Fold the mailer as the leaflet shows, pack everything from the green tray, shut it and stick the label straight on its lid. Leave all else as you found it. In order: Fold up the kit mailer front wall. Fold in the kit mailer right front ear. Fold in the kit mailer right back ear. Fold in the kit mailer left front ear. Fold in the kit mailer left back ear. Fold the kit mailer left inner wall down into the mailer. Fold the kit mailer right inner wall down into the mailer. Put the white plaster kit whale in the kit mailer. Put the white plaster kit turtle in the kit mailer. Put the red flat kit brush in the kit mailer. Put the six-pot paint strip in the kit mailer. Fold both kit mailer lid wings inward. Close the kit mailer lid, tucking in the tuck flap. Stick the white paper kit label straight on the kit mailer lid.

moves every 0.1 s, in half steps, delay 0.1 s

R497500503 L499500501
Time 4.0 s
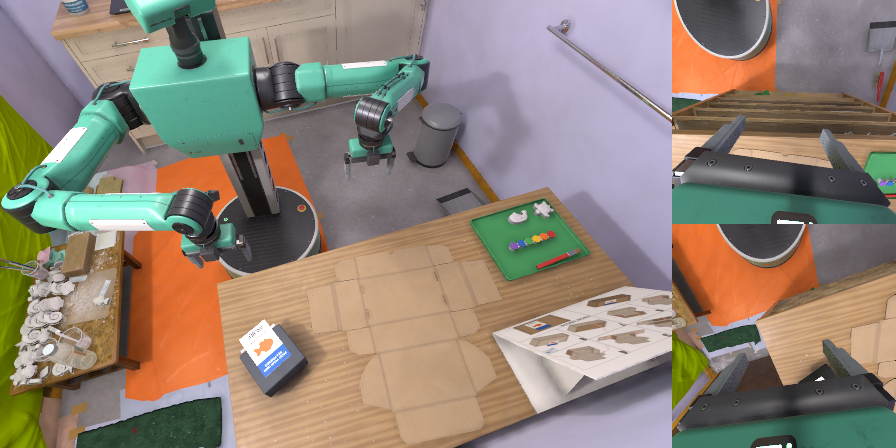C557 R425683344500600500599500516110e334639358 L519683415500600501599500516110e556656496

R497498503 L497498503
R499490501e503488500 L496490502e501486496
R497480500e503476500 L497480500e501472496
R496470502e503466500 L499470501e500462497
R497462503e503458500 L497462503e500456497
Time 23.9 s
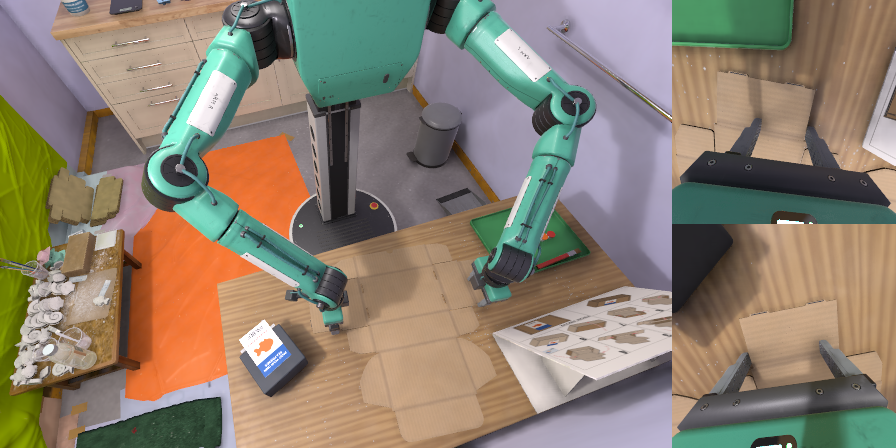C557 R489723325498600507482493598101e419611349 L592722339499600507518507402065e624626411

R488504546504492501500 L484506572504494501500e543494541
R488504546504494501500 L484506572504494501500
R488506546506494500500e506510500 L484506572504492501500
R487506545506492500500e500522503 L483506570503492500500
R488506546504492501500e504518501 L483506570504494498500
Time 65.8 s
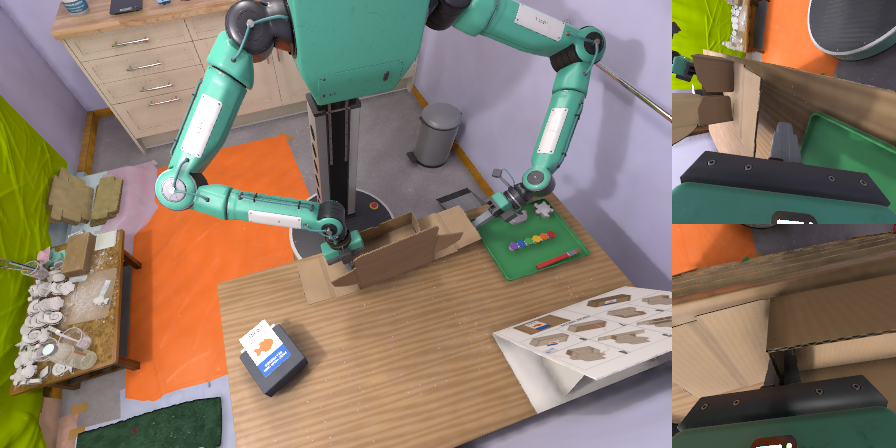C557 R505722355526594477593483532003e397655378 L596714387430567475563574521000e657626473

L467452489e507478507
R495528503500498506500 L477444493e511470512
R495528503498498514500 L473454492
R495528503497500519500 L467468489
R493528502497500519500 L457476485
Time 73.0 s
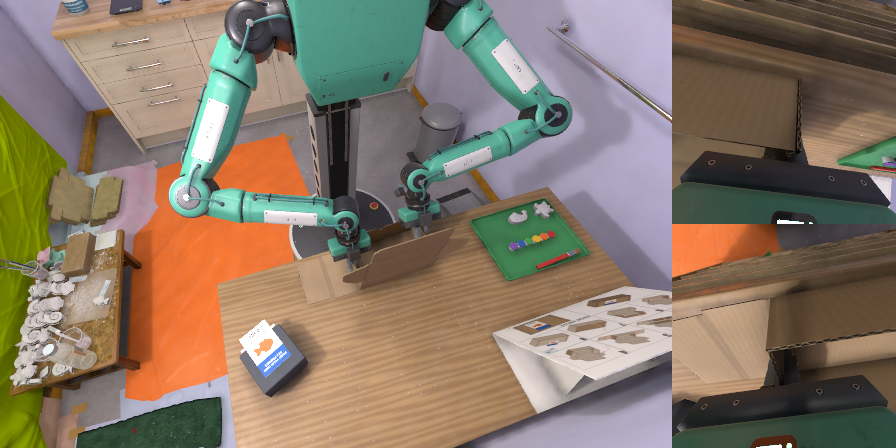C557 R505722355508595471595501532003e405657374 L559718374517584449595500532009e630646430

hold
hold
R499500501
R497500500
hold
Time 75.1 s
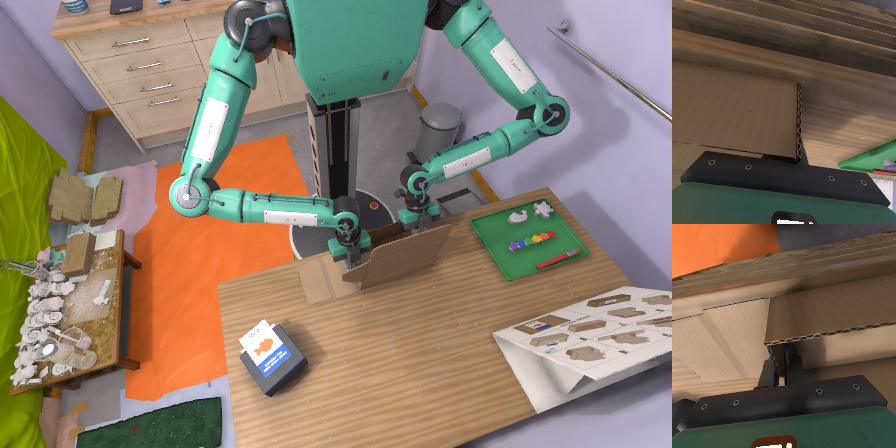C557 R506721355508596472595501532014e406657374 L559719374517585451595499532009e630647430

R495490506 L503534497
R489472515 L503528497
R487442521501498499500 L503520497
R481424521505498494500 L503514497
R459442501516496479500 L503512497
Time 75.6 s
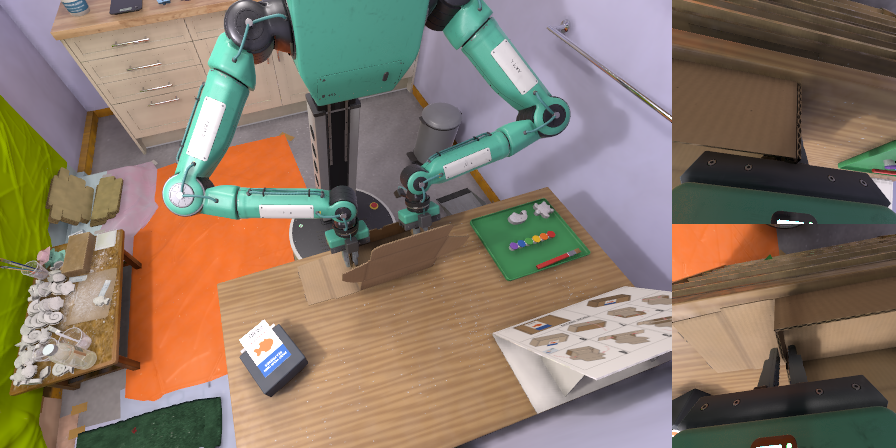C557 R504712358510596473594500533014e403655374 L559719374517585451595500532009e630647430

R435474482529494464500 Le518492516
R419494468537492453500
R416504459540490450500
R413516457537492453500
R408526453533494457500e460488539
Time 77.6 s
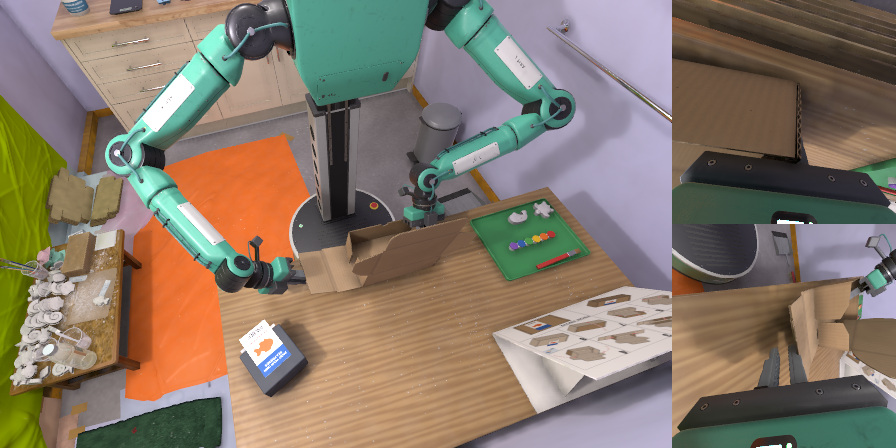C557 R475708345570568524564426522013e371642392 L560719374507585447594513533009e635646437

R539482513501500499500 L498514496499500480500
R548486516 L498512496499500483500e498498493
R549488517 L498512496498500487500
R532494512 L498512496495500490500
R510500507
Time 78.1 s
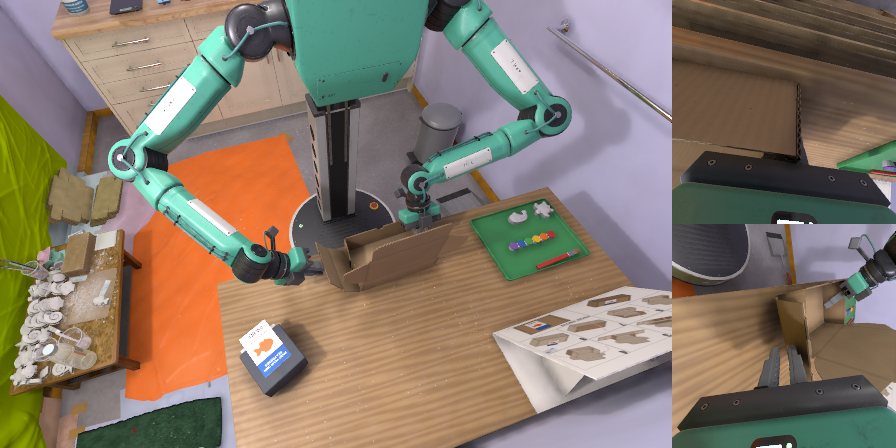C557 R487703349570567524564426522013e373642389 L559719374518585451594499533009e630646430

L500512497
hold
R500506500500500500540
R516520506500500500540
R535534512500500500533
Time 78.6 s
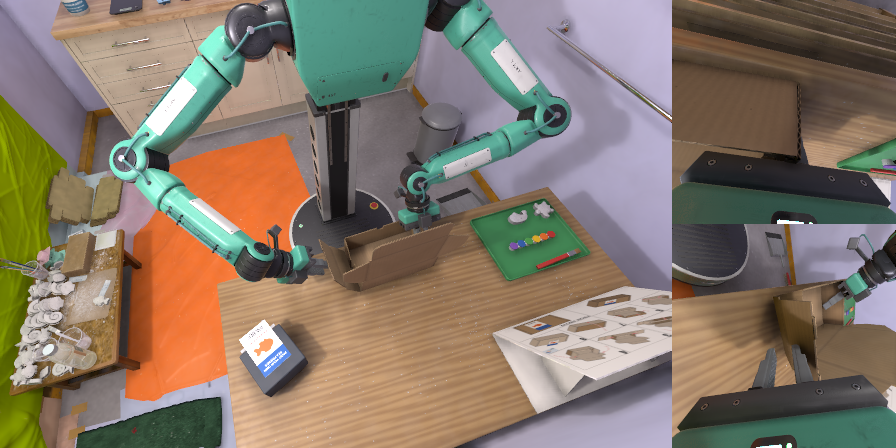C557 R488703349570568524564426522034e374643389 L559719374518585451594499533009e630647430

R549526517499500499500
R555506520497504497500
R556490521494508497500
R552484520489512498500
R540490515479518503500
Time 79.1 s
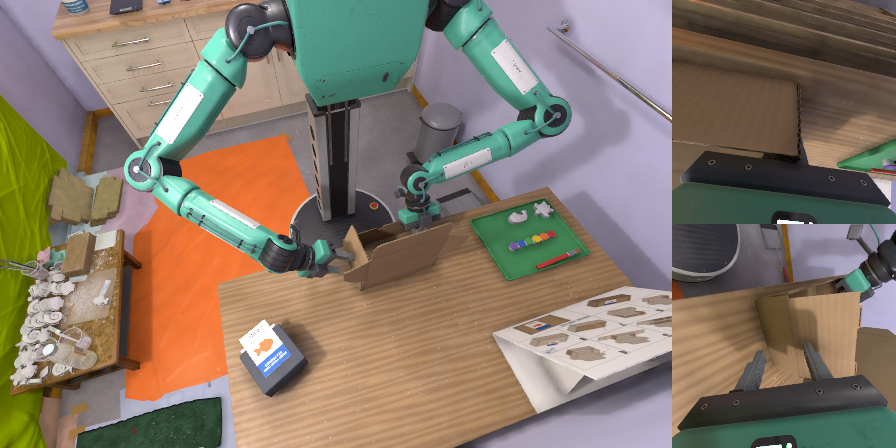C557 R502706354571568519564426522055e380649387 L560719374517585450595500533009e630647430

R533502514471524512500
R525512511466522520500
R516518509463518529500
R507526504462516536500
R503528500463514542500
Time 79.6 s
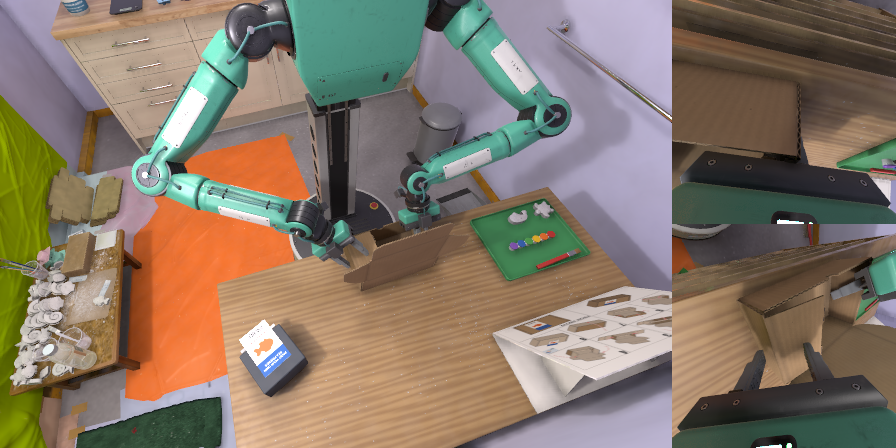C557 R509707357559580485580447528056e383651386 L560719374518585451594499533009e630647430

R500522497471510533500
hold
hold
hold
hold
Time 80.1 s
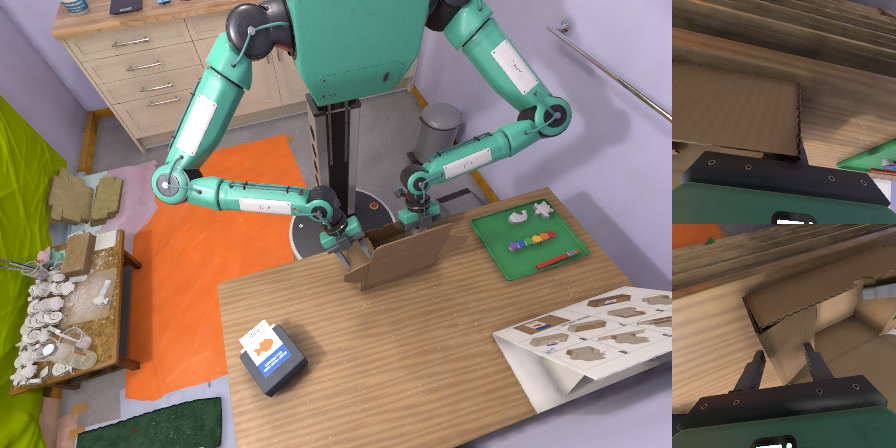C557 R510710357543584468589467531057e391659386 L560719374518585451594499533009e630647430

R497518500487502518500e554524481
R497530500476502532500
R493530499475502531500
R483532495479502527500
R474534493484502524500
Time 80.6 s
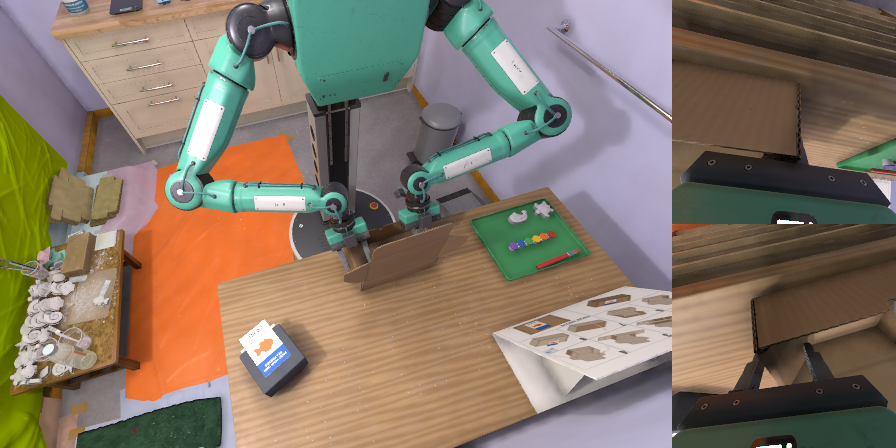C557 R509714357526585454594489533056e398663385 L560719374518585451594499533009e630647430

R471532490490502518500
R480520493496500510500
R490510496499500504500
hold
hold
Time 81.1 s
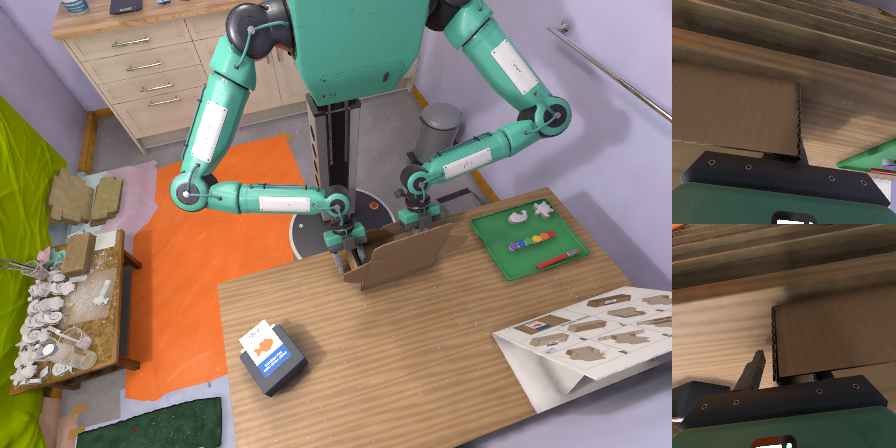C557 R505719355517584449594501533057e400665385 L560719374518585451594499533009e630647430

R496504499
R496504499500500500460
R496504499500500500460
R496504499500500500460
R487506494500502503466
hold
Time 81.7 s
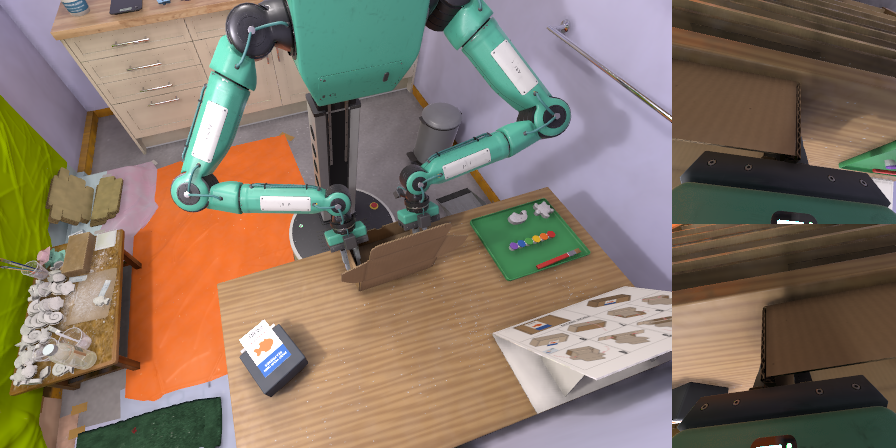C557 R506719356518584449594500533017e400665385 L559719374517585450595500532009e629647429

hold
hold
hold
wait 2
R496520496
R496532496
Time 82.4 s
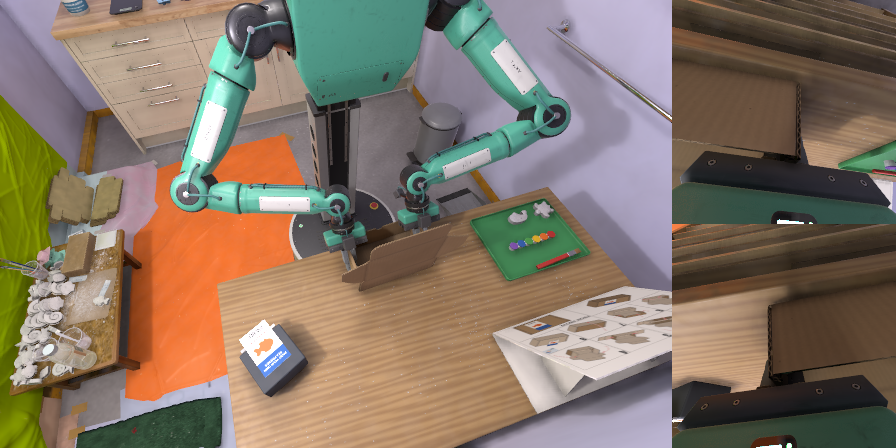C557 R505719356516585449594501533009e400665385 L559719374517585451595500532009e630647429

R494544497
R494552497
R494550497
hold
hold
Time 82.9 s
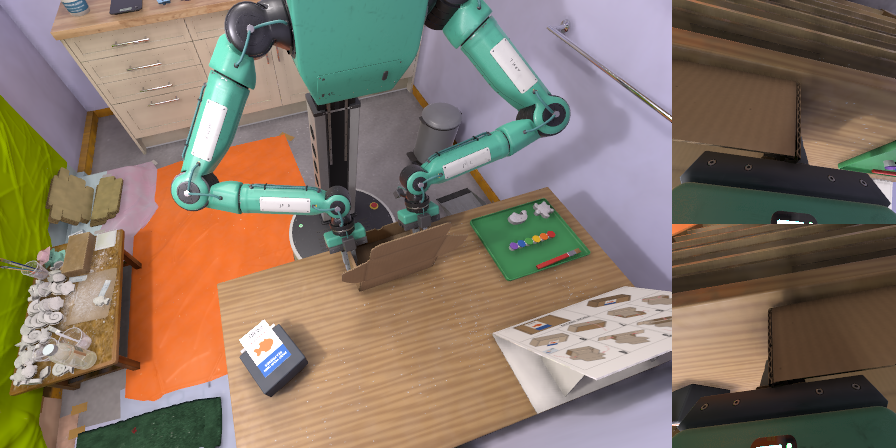C557 R505720356516585451594501533009e400665385 L559719374517585451595500533009e629647429

R496538496496500499540e526516501 L505510497494500495519
R496528496496500499540e525514499
R496518496493502499540e524514500 L505508497
R496504496491502498540 L504502501494500497500
R492478512491500498540 L497476516
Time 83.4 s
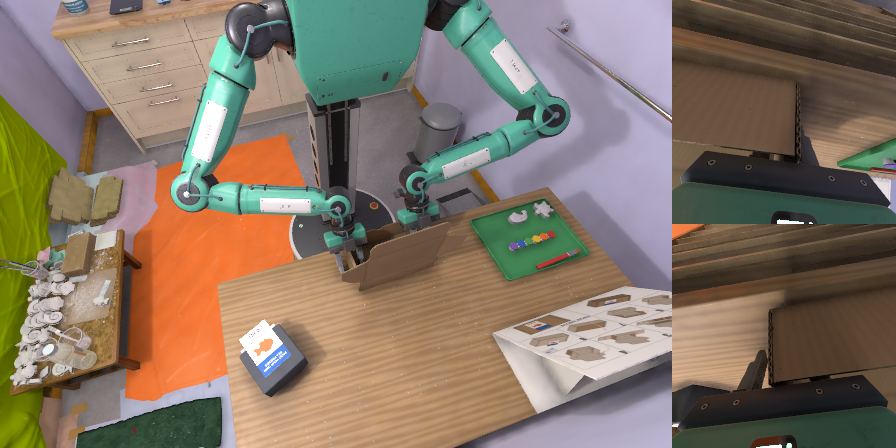C557 R504720356515586451594502533061e401664384 L559719374519585451594499533028e629647429

R486448531494500497528 L489448533
R481422548496498496500 L481424545e537470522
R476418548497494497500 L486418546501502501500e541460520
R466434523500476500500 L517426523513504504500e561438533
R459454495503456500500 L554440497526508504500e579414549
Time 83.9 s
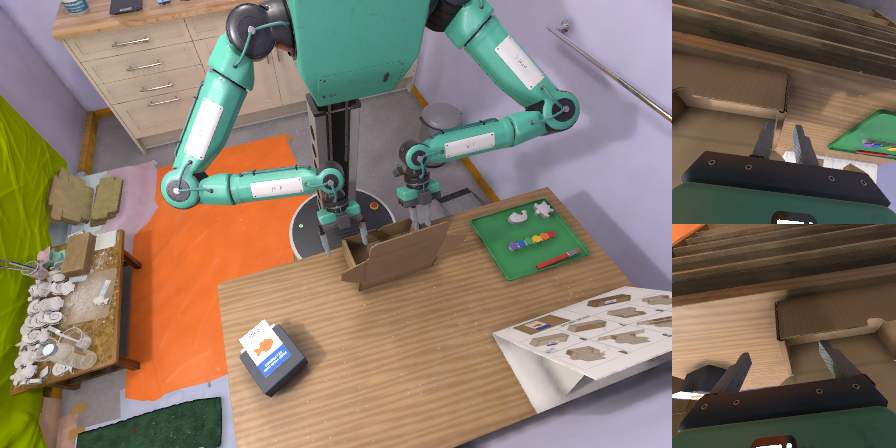C557 R501703365519584450593501537100e395662385 L558702383517585451595499532028e633643430

R455466478506444500500 L578448479534512507500e586400563
R450468472506438500500 L590450471537514509500e579400571
R449470470506438500500 L593450471537512509500
R449470473506438500500 L593448471537512509500
R449470473504436501500 L592450472540514509500
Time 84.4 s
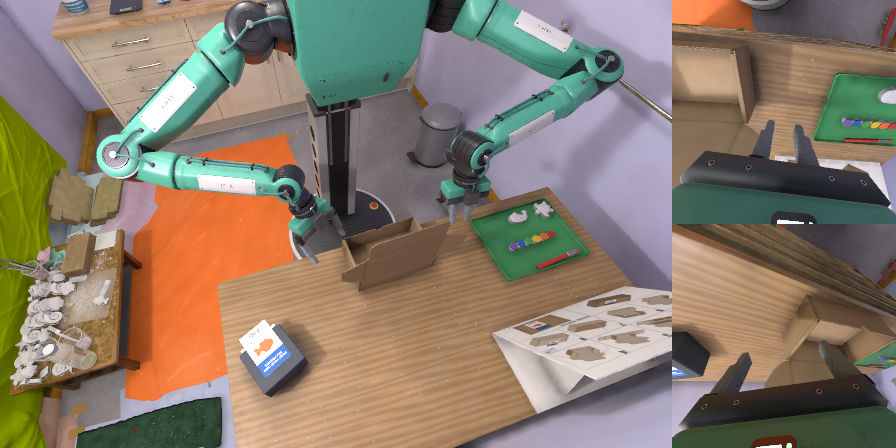C557 R488693359540587471561498580100e373635385 L581687377507598479598497520028e648620438

R449470470504436501500 L585454474537512509500
R450472472506436500500 L550474483522506506500
R450472474506436500500 L514492496507502501500
R450470474506436500500
R453470477506440500500
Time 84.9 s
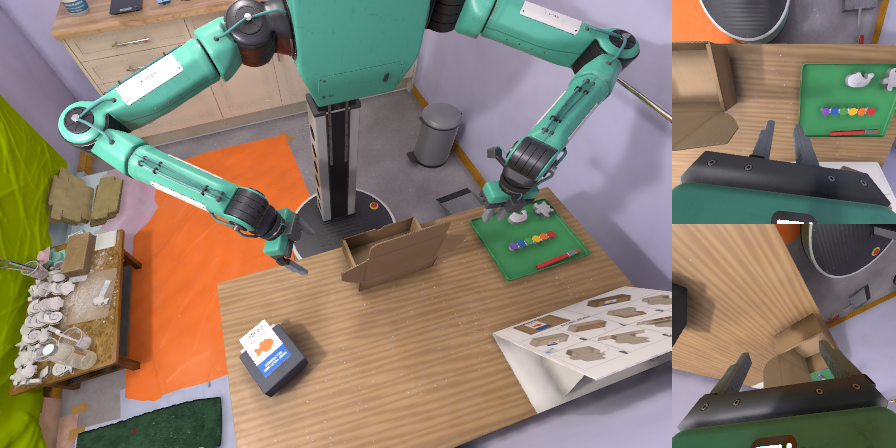C557 R475684351548588503505493600100e363617388 L596679372500600500599500513028e651611441

R471482487504462501500
R491498498501486501500 L497504500
R499504501
hold
hold
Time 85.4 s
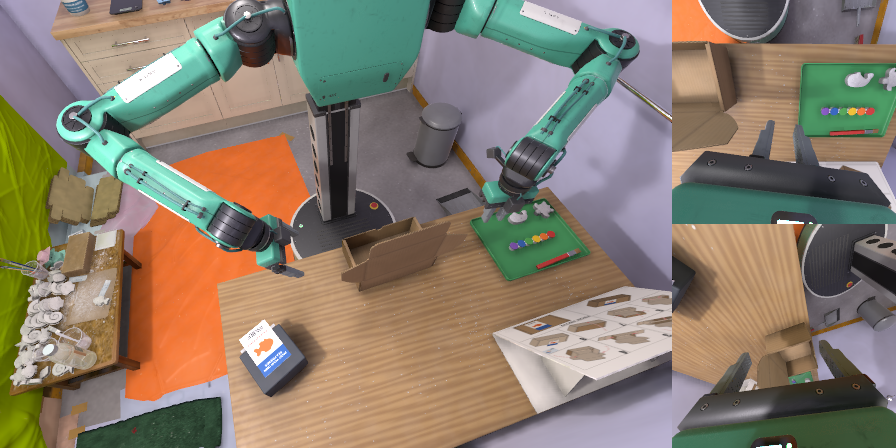C557 R471680348546587517482491598100e364616387 L596679372501600500599499513028e651611441

hold
R495504503
R495504503 L496502502
R495504503
hold
L496500502
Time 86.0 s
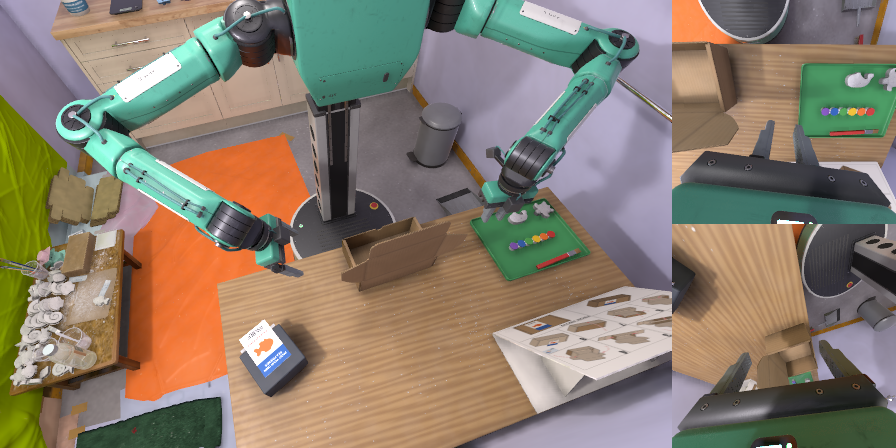C557 R470680349546587516483491598100e364616387 L596679372501600500599499513028e651611441

hold
L510504509497512500519
L541514529493538505500
L565522545491558508500
L576524550489564506500
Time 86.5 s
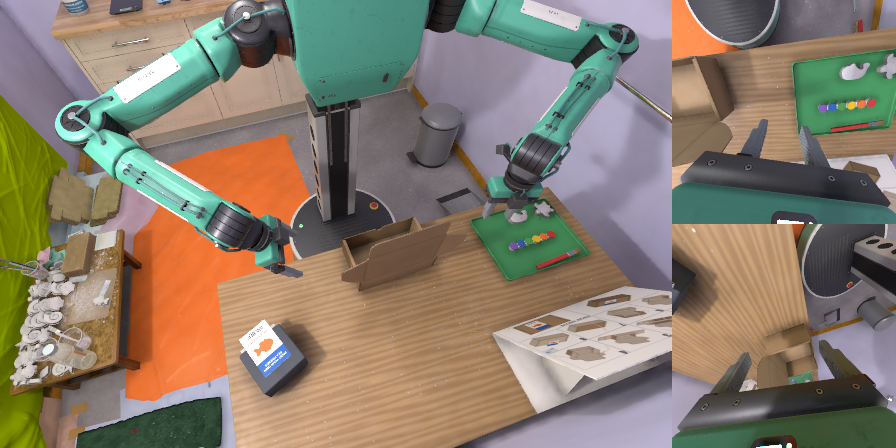C557 R470680349546587517483491598100e364616387 L602681376498600497600502494047e654611447

L573524547489564506500
L572524546489566506500e523484612
L570522544488566508500e517480607
L572522546488564508500
L571526547489564506500
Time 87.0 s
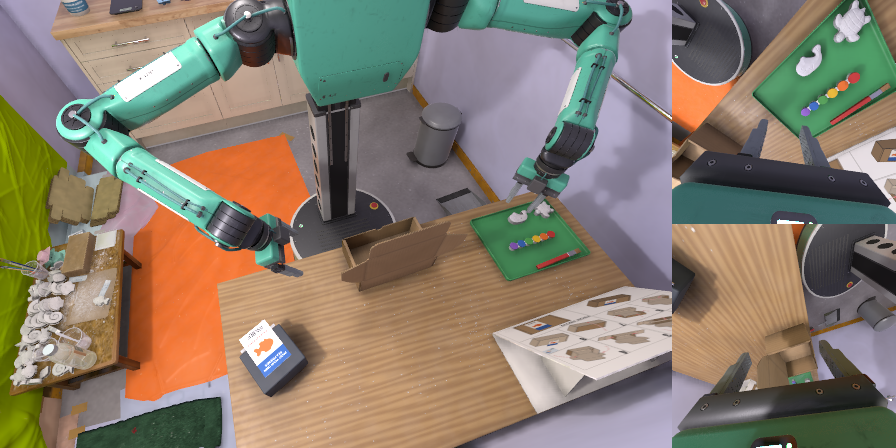C557 R470680349546587516483491598100e364616387 L623687389486598490578505437047e661608474

L569532546489562506500
L562544542490554505500
L556560537492546503500
L541562529495534503500
L522550517497518500500
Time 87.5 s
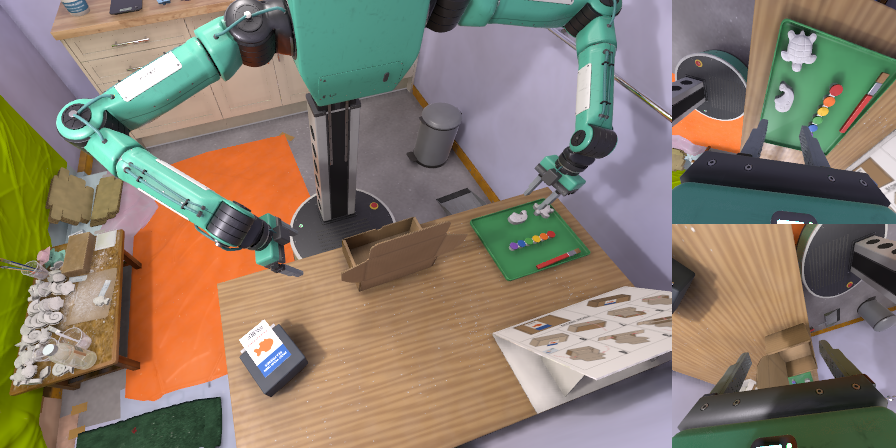C557 R470680349546587516483491598100e364616387 L641699400475596490538500407047e661608489

L507532507499506499500
L497514503500502500500
hold
hold
hold
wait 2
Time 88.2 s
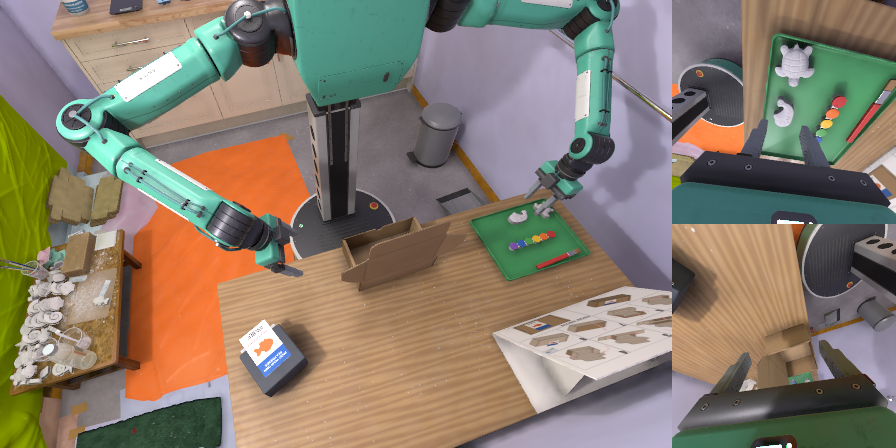C557 R470680349546587516483491598100e364616387 L644705401474596491533500405047e661609489

L494498500
hold
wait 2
L483524495
L470550489
L474560490e497524468
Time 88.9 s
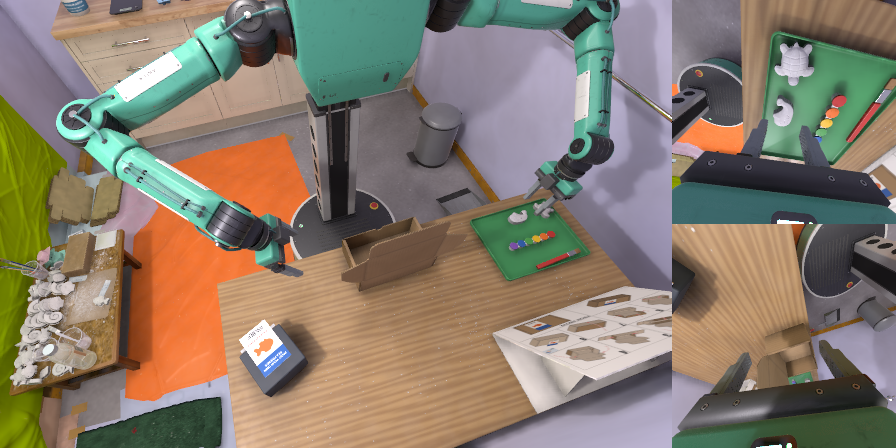C557 R470680349546587516483491598100e364616387 L642707401474596491533500405047e661610487

L484558494e496522475
L490544499e496518483
L495530503
L497522503
L496520502
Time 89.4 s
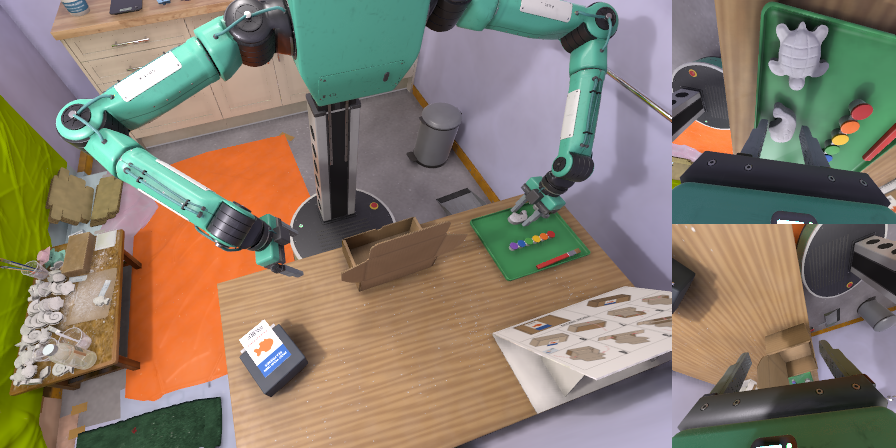C557 R470680349546587516483491598100e364616387 L639720399474596491533500405047e660615481

hold
L496512502
hold
hold
L496504502500500500494
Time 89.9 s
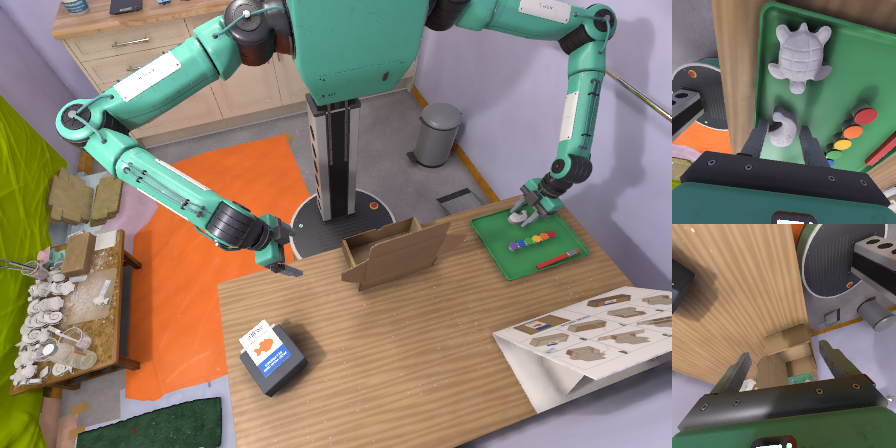C557 R470680349546587516483491598100e364616387 L639721399474596491533500405047e660616480

L496498502
L496498502500500500494
hold
L496496502499500499494
hold
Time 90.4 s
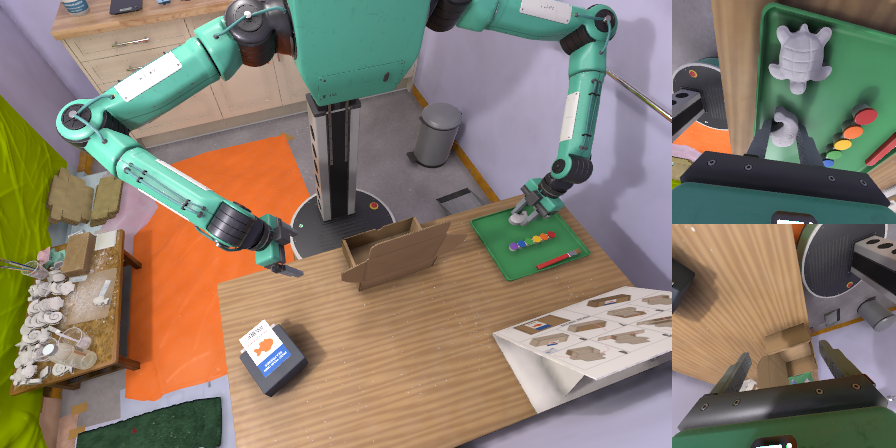C557 R470680349546587516483491598100e364616387 L639721399474596491533500405037e660616480

hold
hold
L490464499501498499500
L479428497500494500500
L453414496501486501500
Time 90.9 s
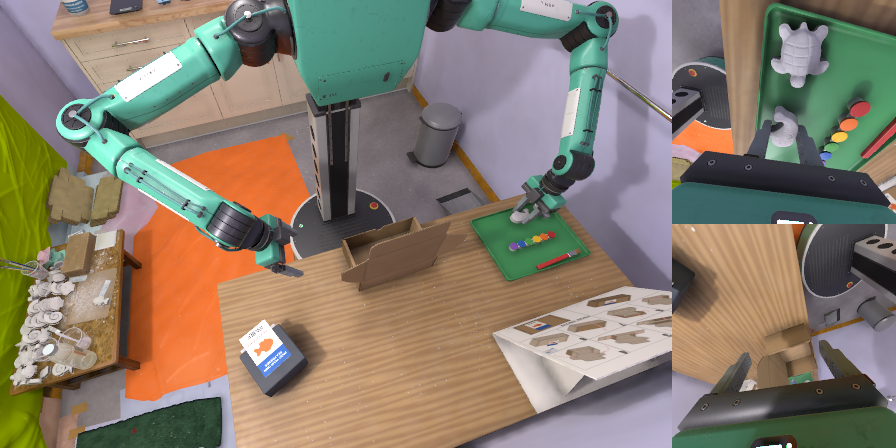C557 R470680349546587516483491598100e364616387 L639715398475596491534500406037e660614481

L427422491501474501500
L410436487500464500500
L401452481500456500500
L394472480501446501500e500500479
L390486482500438503500
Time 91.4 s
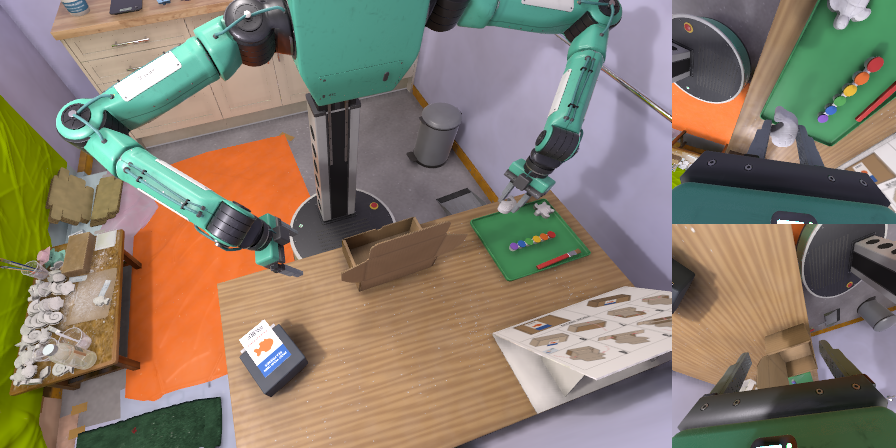C557 R470680349546587516483491598100e364616387 L618697395480596483562500421037e661610483

L388492481499436501500
L387494482500434500500
L387494482500434500500
L387494482499434501500
L388496481499434501500
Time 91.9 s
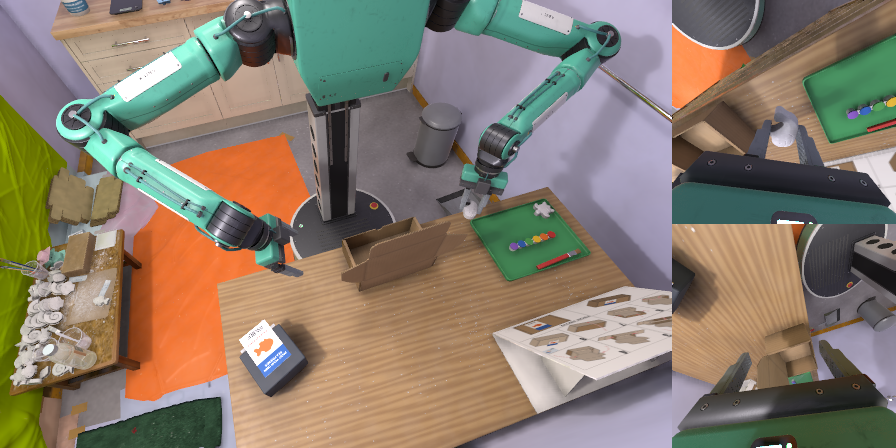C557 R470680349546587516483491598100e364616387 L588695390493596474596499471037e658619465

L387496479500438500500e455550412
L388498475500448500500e445546411
L389500468499458501500e439544418
L390502461499472501500
L391502456500482500500
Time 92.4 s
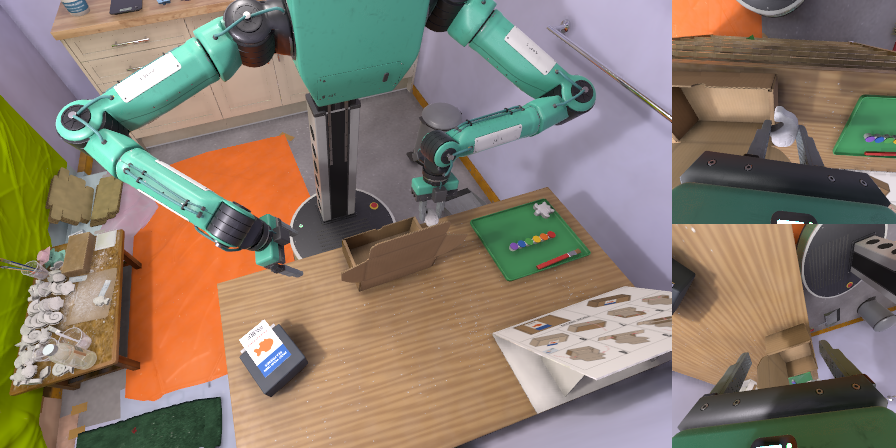C557 R470680349546587516483491598100e364616387 L559694382506596473598499519037e639635433

L391504454500488500500
L393506452500492500500e429518444
L394508451499492501500e429512450
L402512450499492501500e434512460
L429530450
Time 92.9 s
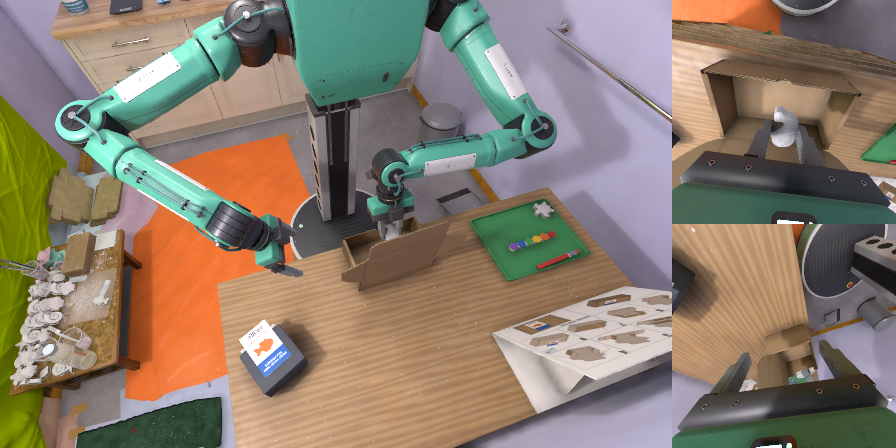C557 R470680349546587516483491598100e364616387 L530695369509596474595499530037e612643411

L457550449500498500500
L487568451499498501500
L507580456
L511584472e518520524
L508576488
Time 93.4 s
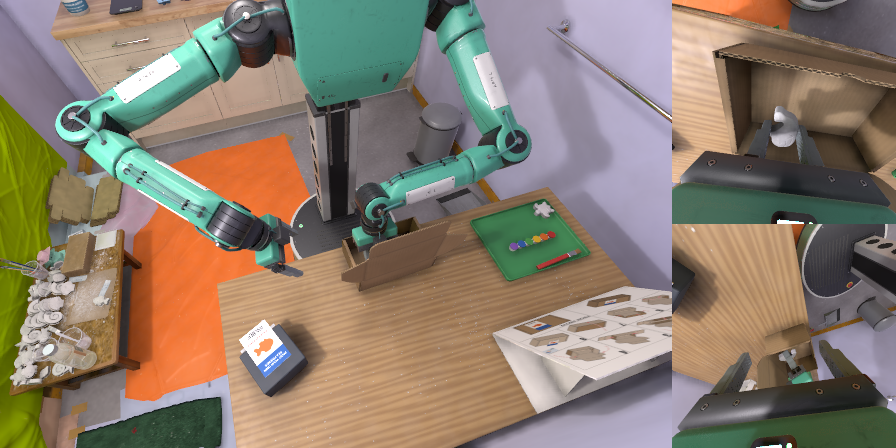C557 R470680349546587516483491598100e364616387 L523711356509596475595500533037e599649407

L503554500
L500530500
L499514501
L499506501
hold
